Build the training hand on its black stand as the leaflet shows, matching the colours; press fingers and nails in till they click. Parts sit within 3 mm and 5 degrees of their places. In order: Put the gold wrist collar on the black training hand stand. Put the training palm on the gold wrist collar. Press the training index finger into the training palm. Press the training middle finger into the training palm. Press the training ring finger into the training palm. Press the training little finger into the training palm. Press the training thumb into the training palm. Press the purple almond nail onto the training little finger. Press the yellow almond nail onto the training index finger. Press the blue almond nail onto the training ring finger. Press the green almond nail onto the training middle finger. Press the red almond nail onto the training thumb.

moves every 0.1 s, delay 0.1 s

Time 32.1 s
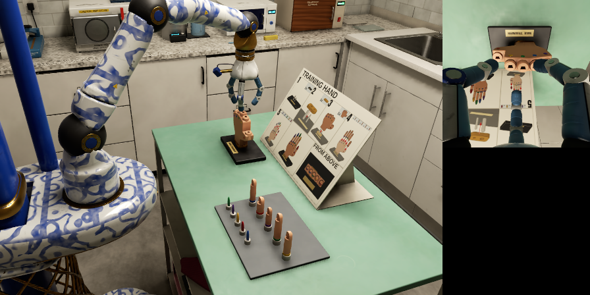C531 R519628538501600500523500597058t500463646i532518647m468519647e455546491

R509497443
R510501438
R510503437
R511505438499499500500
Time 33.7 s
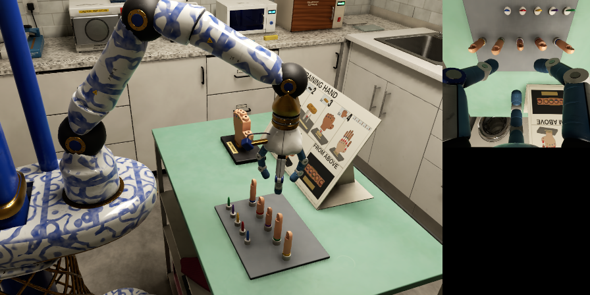C531 R536634434500600500520500598058t500463646i532519647m468519647e462544455

R508516450
R506521462
R505524475
R503523488
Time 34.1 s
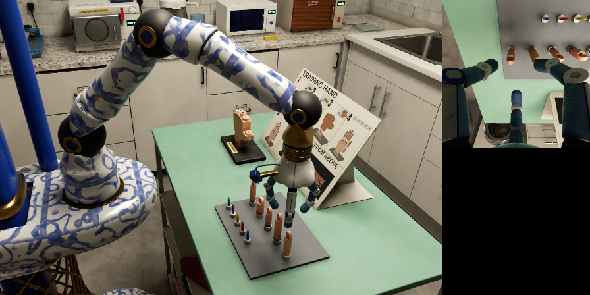C531 R538641418500600500520500598058t500463646i532519647m468519647e467549448

R501519496
R499510500
hold
R500500501
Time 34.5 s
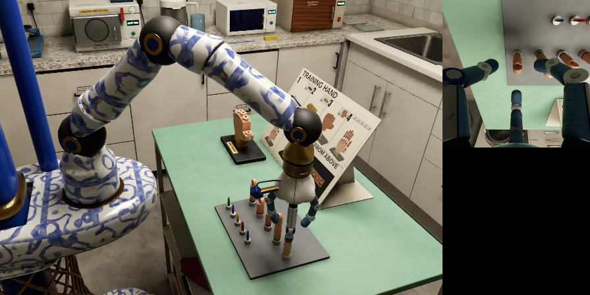C531 R538648416500600499520501598058t500463646i532519647m468519647e470551446

hold
hold
hold
R501504502501500500500t500505500i495497500m505497500
R503511503t500511500i490494500m510494500
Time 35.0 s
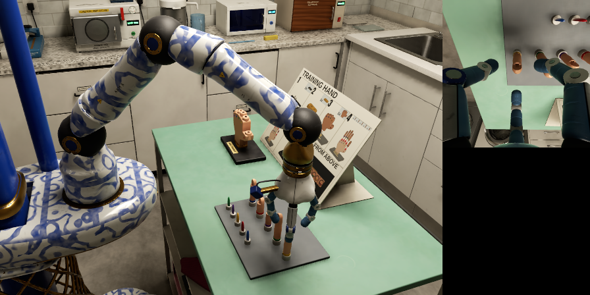C531 R538648416500600499520501598058t500463646i532518647m468519647e470552446

R503520502t500512500i489494500m510494500
R501525501
R500521500t500508498i489494496m511493496
R500511500t500501500i498499500m502499500
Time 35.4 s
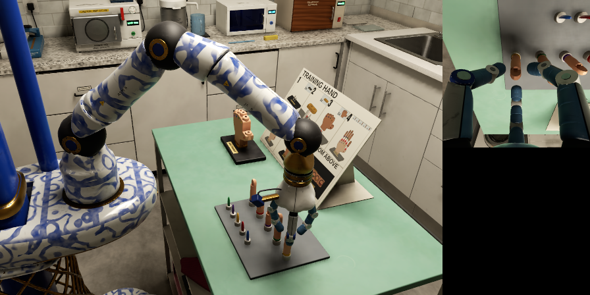C531 R539657417500600500520500598033t500476646i521512647m479513647e474555445

R500504500t500503499i495497498m504497498
Rt500513495i484491492m515491492
Rt500501500i499499500m501500500
Rt500506497i492495496m508495496
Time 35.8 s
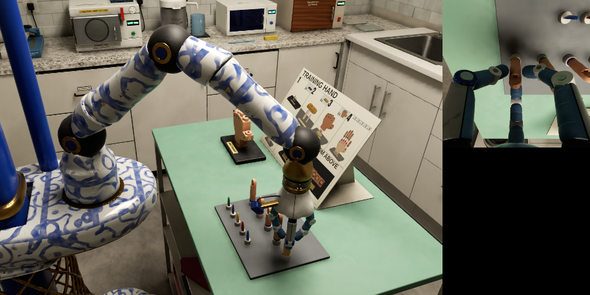C531 R539659417500600500520500598013t500483644i511507643m488507642e474556445

Rt500503499i497497499m503498500
hold
Rm502499500
Rt500504499i496498499m503498499
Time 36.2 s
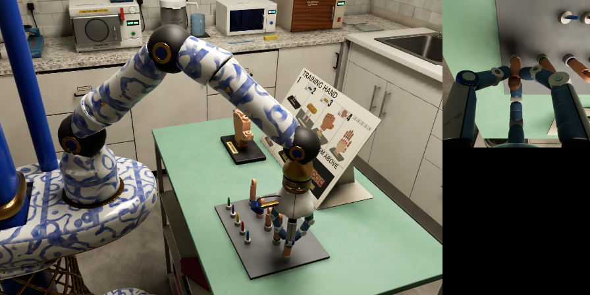C531 R539659417500600500520500598014t500483644i512507644m488507644e474556445

R500499500
R500495500i495497498m504498498
R500488500t500505499m505497498
R500480502
R502473506t500505498
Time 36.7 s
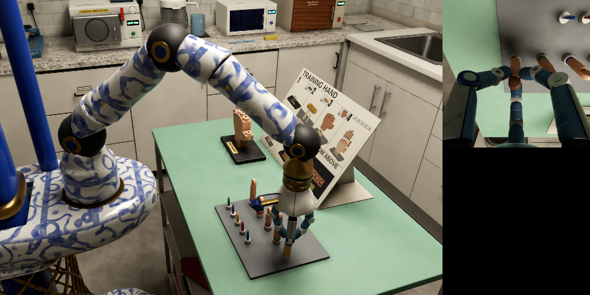C531 R539656417500600500520500598013t500483645i511507644m488507644e473555446

R506470517
R510471530
R515476545i494496497
R518481555t500506498m506496497
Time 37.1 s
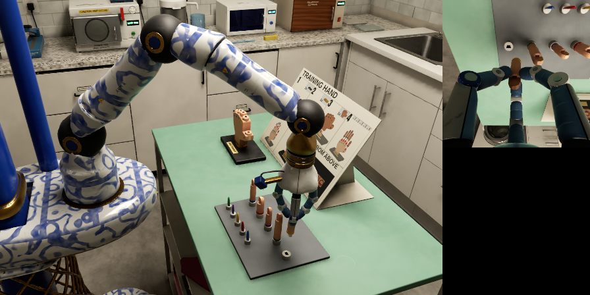C531 R542645424501600500520500598013t500483645i511507644m489507644e470551449

R515483561
R508485563501501500500
R501485565501501500500e494496528
R496485565e491494528
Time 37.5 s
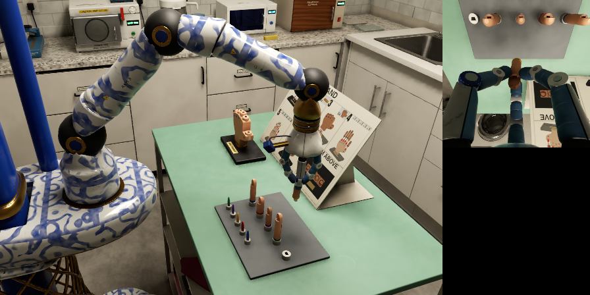C531 R548637448500600500521500598013t500483646i511507644m489507644e470550459

R491485563
R487484562
R483484562500501500500
R481484562
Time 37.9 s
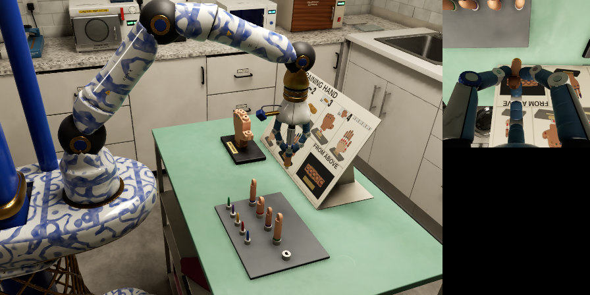C531 R545631475500600500521500598013t500483646i511507644m489507644e466547470

R479485561
R478485560
R477485559
R476485560
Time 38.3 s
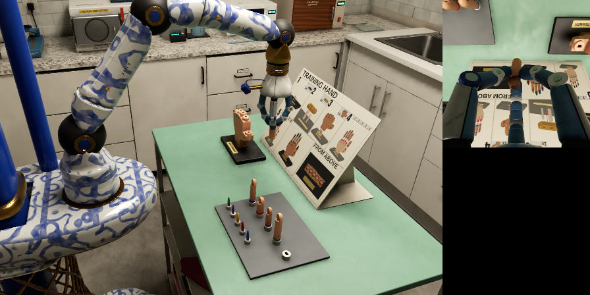C531 R535623504501600499522500597013t500483646i511507644m489507644e458544481

R476485559501501500500
R478488556
R481491549
R484495541
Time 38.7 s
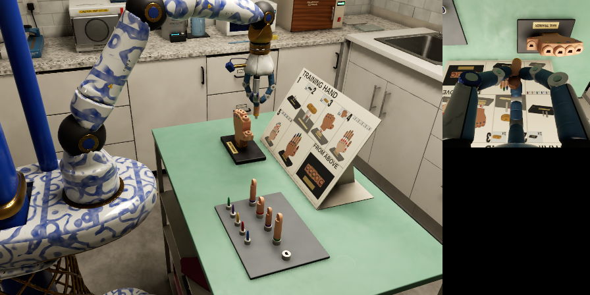C531 R526618529501600500523500597013t500483646i511507644m489507644e455546489

R488501528
R493506517
R497511508
R499513503
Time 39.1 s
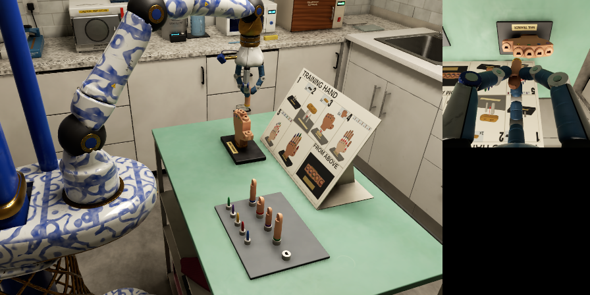C531 R522618539501600500523500597013t500483646i511507644m489507644e455547492

R500509500
R500503499
hold
hold
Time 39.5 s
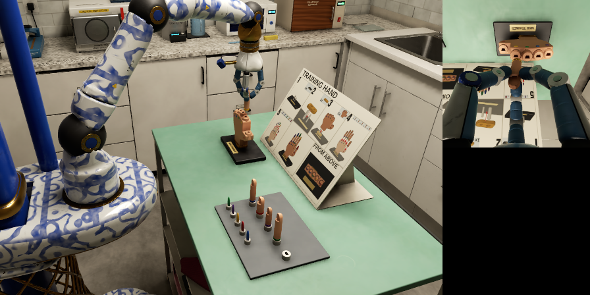C531 R521622540501600500523500597013t500483646i511507644m489507644e456547493

R499504501497501500500
R498508502494503500500t500506497i495495497m505496497
R499508502495502500500
R500505500
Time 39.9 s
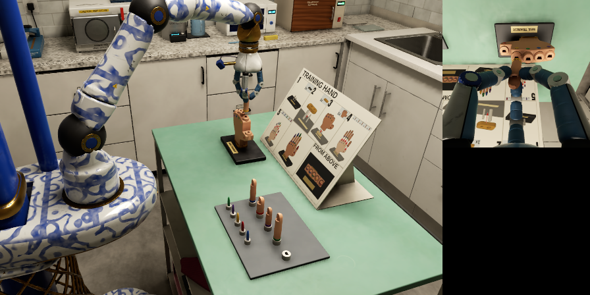C531 R521624540501600496525504597013t500483646i512507644m489507644e456549494

R501503499
R501504500
R501504501
R500504500
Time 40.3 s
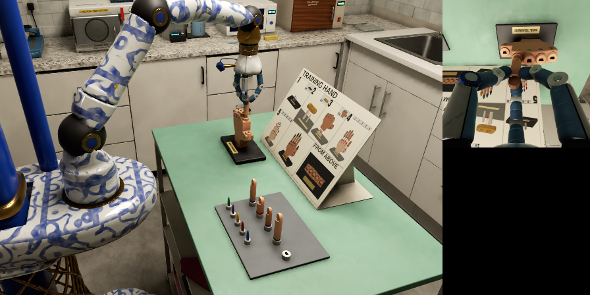C531 R521626540501600494525505597013t500484646i512506644m489507644e457550496

hold
hold
R500500500
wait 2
R500502500
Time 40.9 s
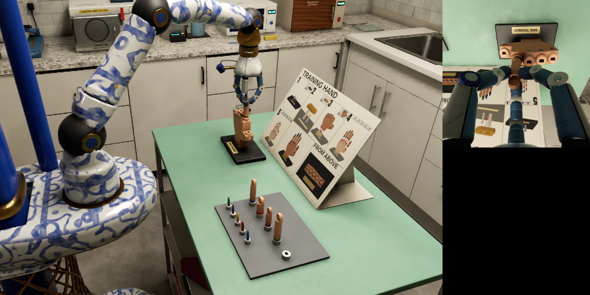C531 R521627541501600495525505597013t500484646i512506644m489507644e457550496

R500505499i494497497m505495497
R500506499
R500506499
R500507500
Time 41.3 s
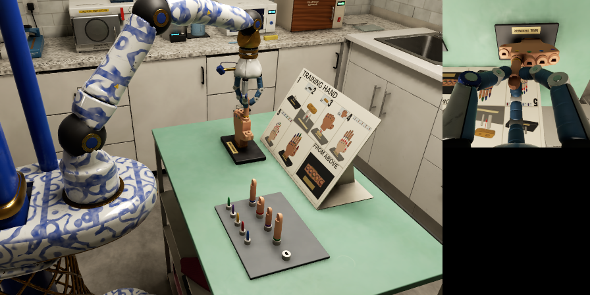C531 R521628540501600495525505597012t500484645i512507644m489506644e457550496

R500509500499500500500
R500511500
R500511500
R500506500t500507497i496495498m504497498
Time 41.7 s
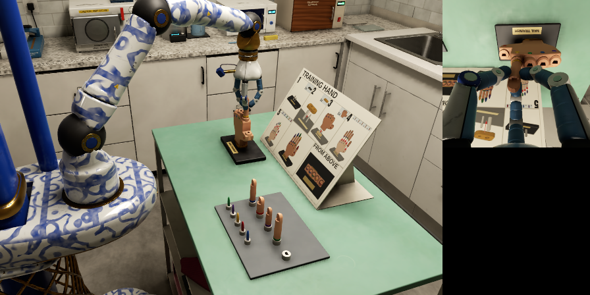C531 R521631540501600494525506597012t500483645i511508644m489506643e457550496

R500503500
R500499500
R500494500
R500491501i496493497m504498498e496499502
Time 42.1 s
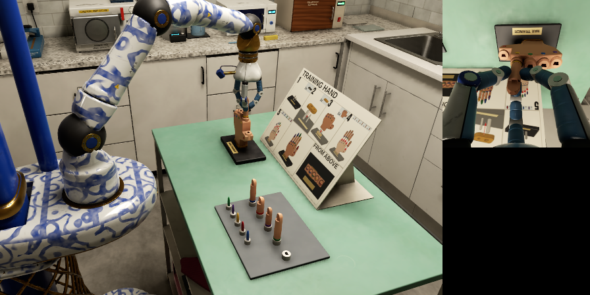C531 R521631540501600494525506597012t500483645i511508645m489506644e457550496

R500491501t500504498i499495499m500499500
R500495500
Rt500505498m500499500
Ri498495498
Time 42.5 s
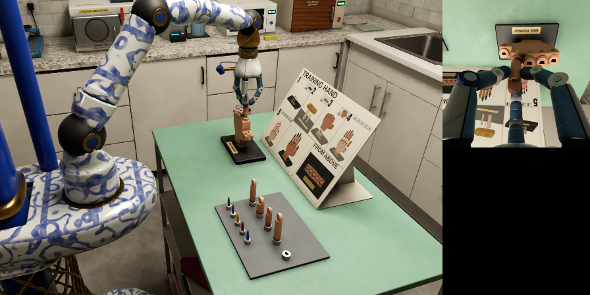C531 R521628540501600494525506597013t500482646i512507645m489506644e456550497

hold
R500499500t500507497i496494497m502499499
R500498500
R500496500
R500495500m502498499
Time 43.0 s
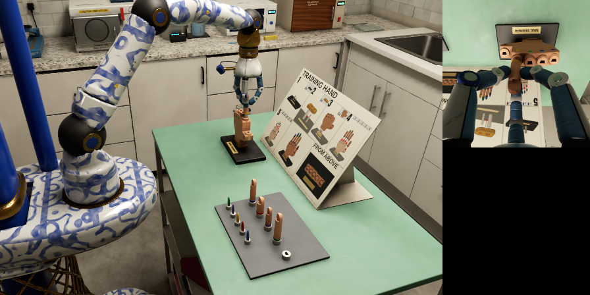C531 R521627540501600494525506597013t500483645i512507645m489506644e456550497

R500495500i496493497
Rt500507497m503498499
Ri495493497
Rt500508497
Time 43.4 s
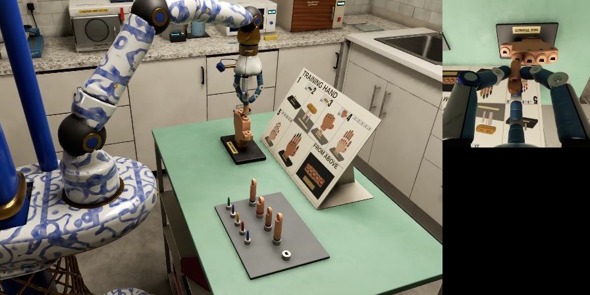C531 R521626540501600494525506597013t500483646i512507645m490506644e456550496

hold
R499499500i494492496m503497498
R499493500
R500488500
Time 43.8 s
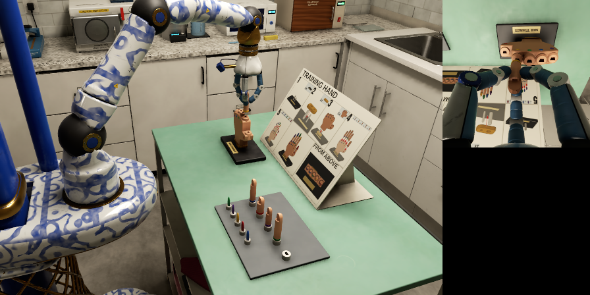C531 R521626540501600494525506597013t500483646i512507645m490506644e456550496

R500490499t500508496
hold
R500499500
hold
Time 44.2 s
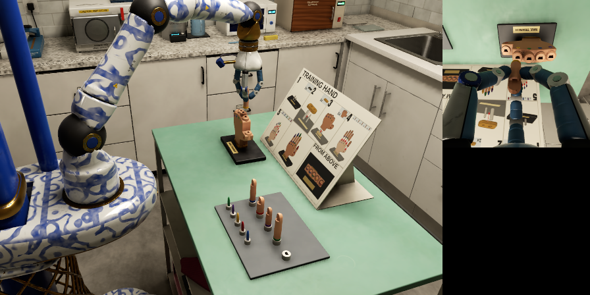C531 R521623540501600494525506597012t500483646i512507645m490506644e456549496

hold
hold
R500507499503501497500
R500513499505502495500
R499511499504502496500
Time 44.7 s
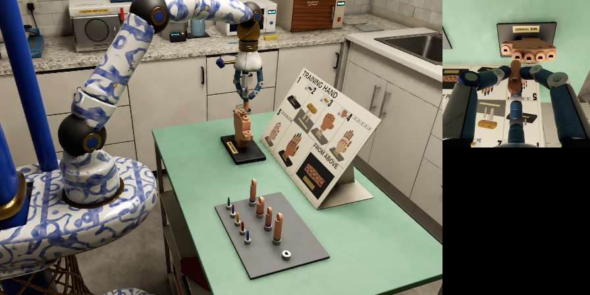C531 R521625540503600496526503596012t500483646i512507645m490506644e454548495

R500506500i494491495
R501504501
R502504500m502498499
R501504500
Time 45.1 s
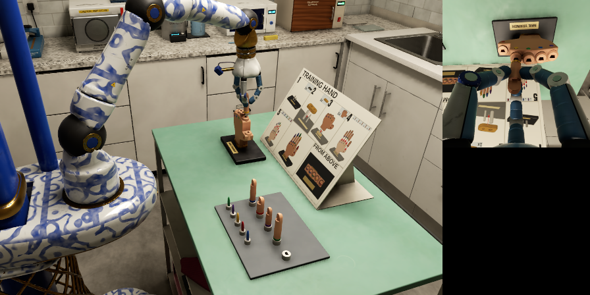C531 R521627540506600498528500596012t500483646i512507645m490506644e454547494

R500504500
hold
hold
Rt501508497i495492497
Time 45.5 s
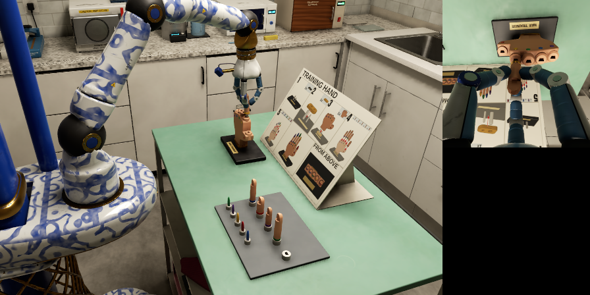C531 R522628540506600499528500596012t500483645i511507645m490506644e454547494

hold
hold
R500499500t501508497i494491496
R499496500
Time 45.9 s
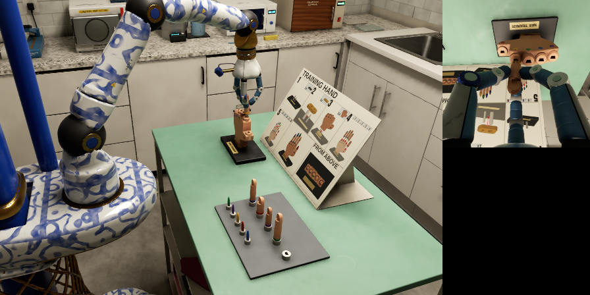C531 R522628540506600499528500596012t500483646i512507645m490506644e454547494

R499495500
R499495500
R500494500
R501493500
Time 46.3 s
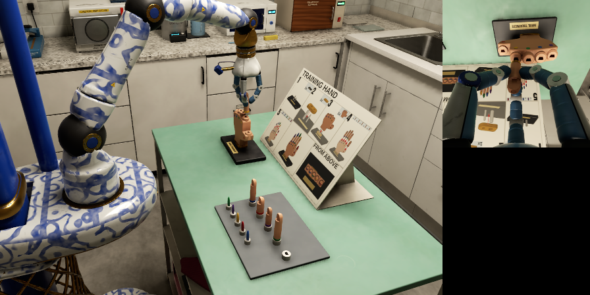C531 R521626540506600499528500596013t500483646i512507645m489506644e453547494

R501495499
hold
hold
hold
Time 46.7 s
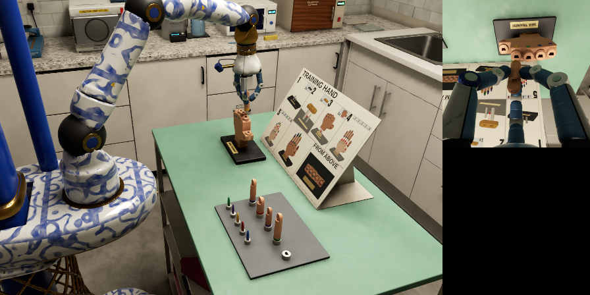C531 R522625540506600499528500596013t500483646i512507645m489506644e453547494

R500503501498498503500t501509496i494491495m502498499
R499506501496496506500
R500506501
R500504500499499502500
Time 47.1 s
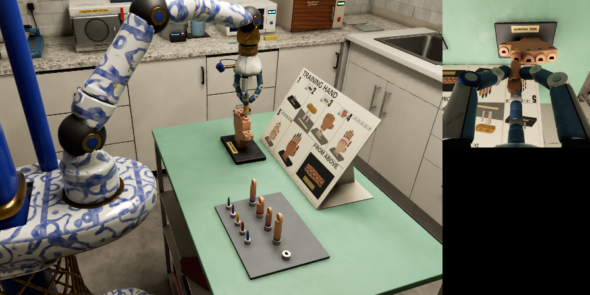C531 R521627541500600495524505597013t500483646i512507645m489506645e456550496

R500503499
R501504500
R501504500
R500504500
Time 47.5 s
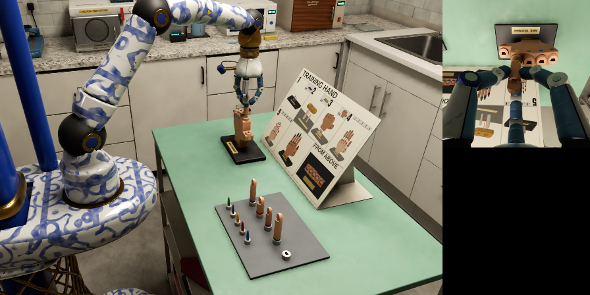C531 R522628541500600495524505597013t500483646i512507645m489506645e457550496

hold
hold
hold
R500502500
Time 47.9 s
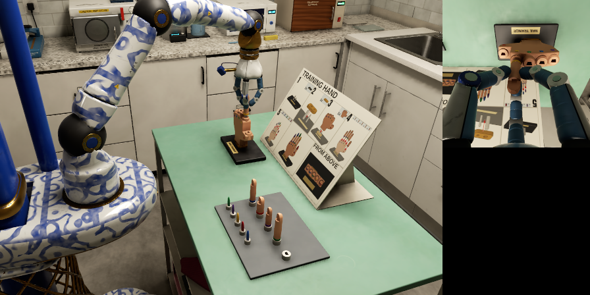C531 R522629541500600495524505597013t500483646i512507645m489506645e457550496

R500505500
R500506499
R500506499
R500506499
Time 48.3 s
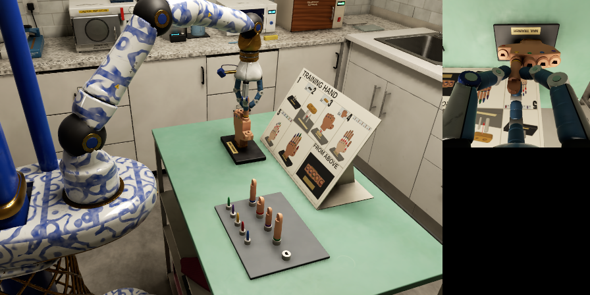C531 R522631540500600495524505597012t500483646i511507645m489506645e457551496

R500507499t501508496i495492496
R500511500
R500514500
R500511501
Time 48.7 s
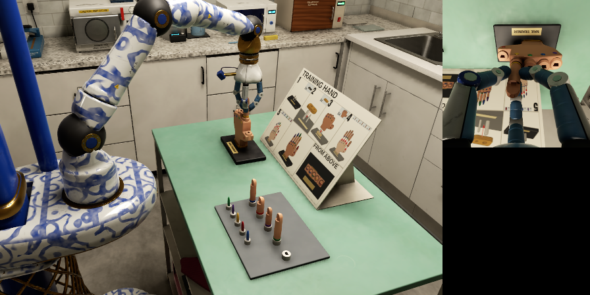C531 R522634540500600495524505597013t500483645i512506644m489506645e458551497

R500504500
R500497501
R500491501t501508497i494494497m504496498
R500488500
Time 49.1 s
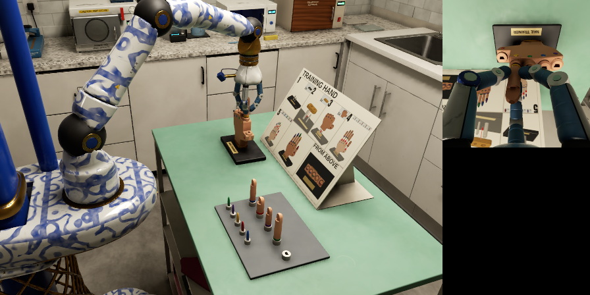C531 R522633541500600495524505597013t500483645i512505644m488507645e458551497

R500489500
hold
hold
hold
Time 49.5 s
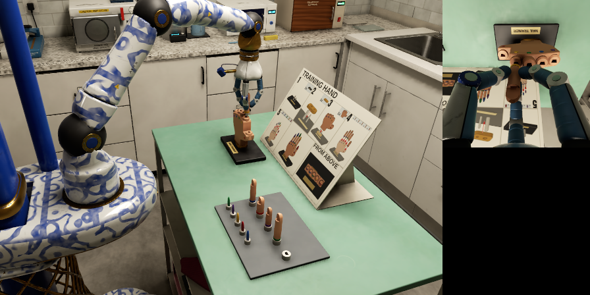C531 R522630541500600495524505597013t500483646i512505645m488507645e457551496

R500497500
R500496500
R500495500t501509496i494495497m504495497
R500496500
R500497500
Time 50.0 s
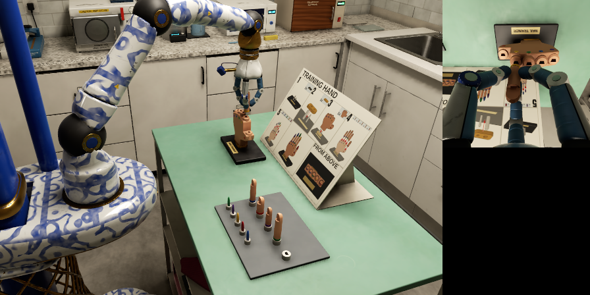C531 R521629541500600495524505597013t500483646i512505645m488507645e457550496

hold
hold
hold
R500493500
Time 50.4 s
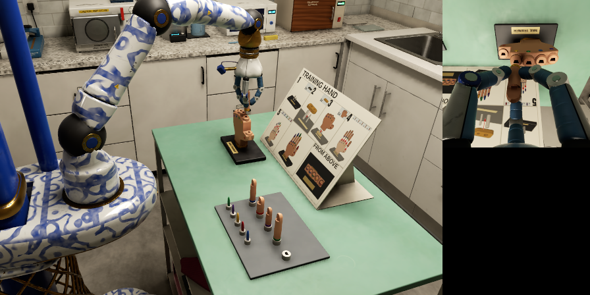C531 R522628541500600495524505597013t500483646i512506645m488507645e457550496

R500487499t501508496i494495496m505495496
R499490499
hold
hold
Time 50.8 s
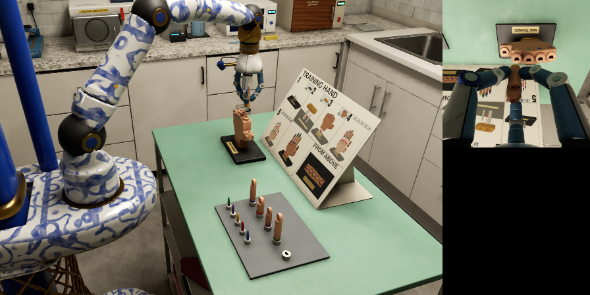C531 R521624541500600495524505597013t500483645i511506645m488507645e456550496

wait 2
R500504500500499501500
R500509500500497501500
R499512500501496502500
R499511499501496502500
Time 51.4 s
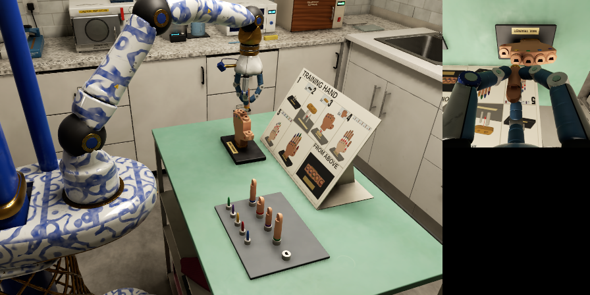C531 R521627541499600495521505598013t500483645i511506645m488507645e458550496

R500508499
R500505500500499500500
R500503500
R501503500t501508497i495496497m506494496
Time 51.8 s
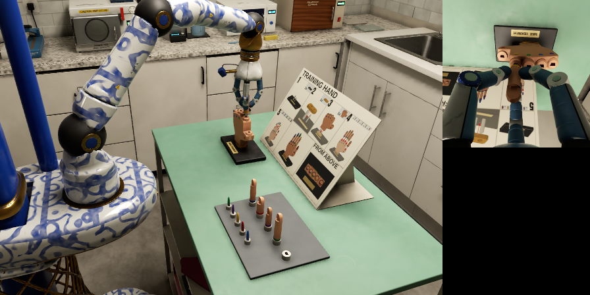C531 R521630540497600496518505598013t500483645i511506645m488507645e458551496

R501504500
R501504500
R500503500
hold
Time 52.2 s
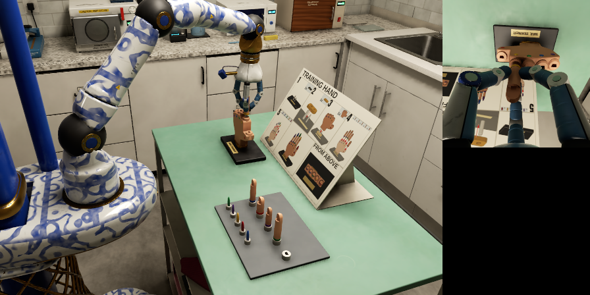C531 R521632541498600496518505598013t500483646i511506645m488506645e459552496

hold
hold
R500501500t501513494i489491493m514490491
R500502500t501519490i481487487m521486484
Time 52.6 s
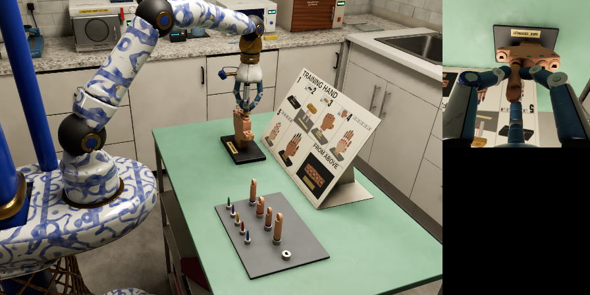C531 R521632541498600496518505598012t500484646i511506645m488506644e459552496

R500503500t501519489i481487486m521486483
R500504499t501517491i484489490m518488487
R500504499t501513493i488492493m513490491
R500505499t501513493
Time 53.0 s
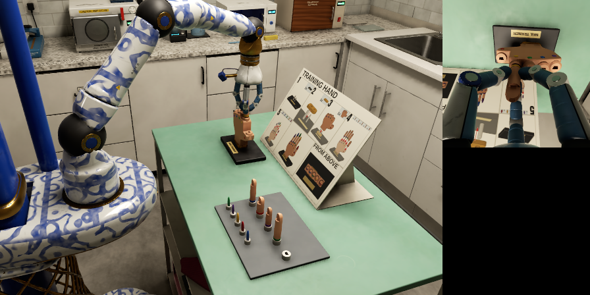C531 R521634540497600496518505598011t500484646i511506644m489506644e459552496

R500506500t501514493
R500507500t501516492i486490491m515489489
R500509500t501518491i483489489m518488487
R501511500t501520489i481488487m520486485
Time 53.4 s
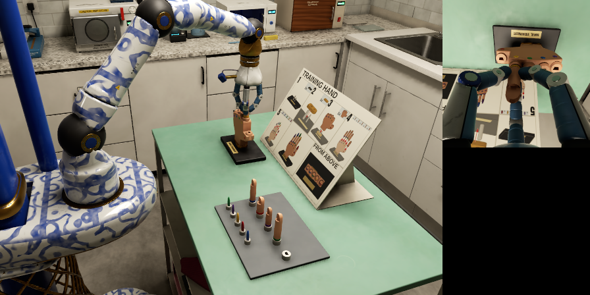C531 R521634540498600496518505598011t500483645i511506644m489506644e459552496

R500510500t500519490i479489485m520489486
hold
hold
R500505501
R500500501
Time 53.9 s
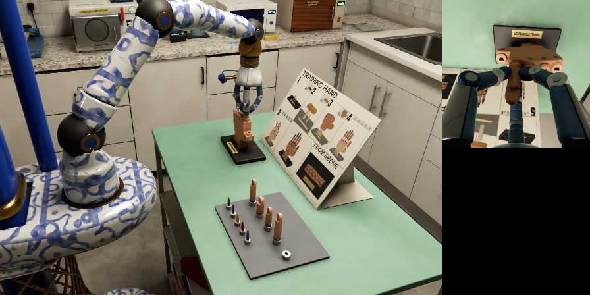C531 R521635540498600496518505598011t500484645i510506643m489506643e459552496

R500497502
R500495501
R500495501
hold
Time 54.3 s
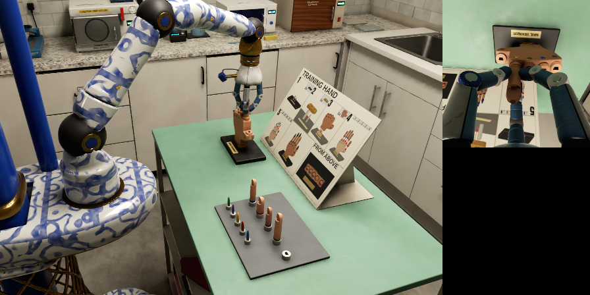C531 R521634540498600495518505598011t500484645i510506644m489506644e459552496

hold
hold
R500501499t500509496i489493494m511493494
R500503499t500499500i499500500m501500500
Ri501500500m499500500
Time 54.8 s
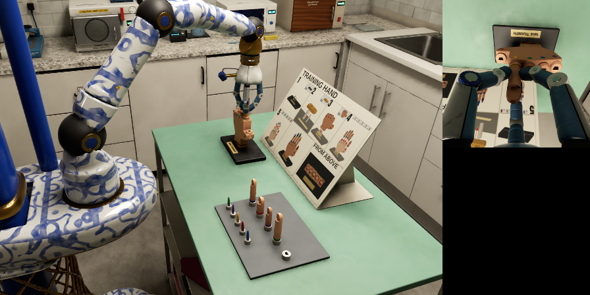C531 R521634540498600495518505598012t500483645i511507644m489507644e459552496

Rt500499499i501501499m499501499
hold
R500498500
R500490500
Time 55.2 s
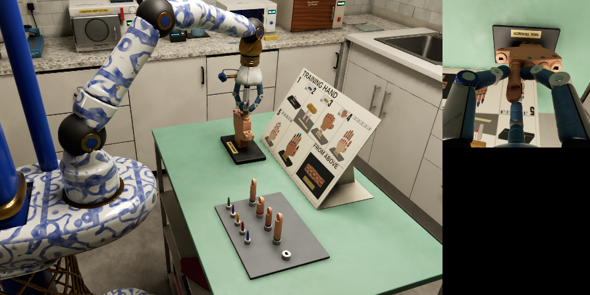C531 R521634540498600496518505598016t500481645i512508644m488508644e459552496

R500481500
R499469500
R500461500t500501500
R500462497
